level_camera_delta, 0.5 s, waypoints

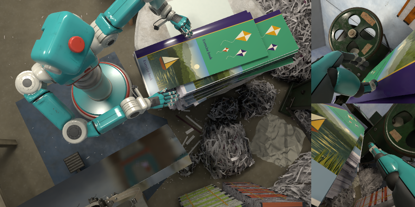R 27 1040 190, 26 94 24, 94 -30 17, 20, tips 37 68 49, 18 95 64, 3 102 67, -11 97 63, -26 80 57. L 132 1028 445, 59 63 -50, -49 77 40, 25, tips 10 -13 82, 15 -48 83, 4 -48 82, -7 -26 43, -14 -26 39. Camera 1814, 0 99 16, 100 0 0

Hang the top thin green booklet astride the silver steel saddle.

R500500500500500500499t501500500i500499500m499500500r500500500l500500499 L489501516497510495501t500500501i500500500m500500500r500500499l500500500
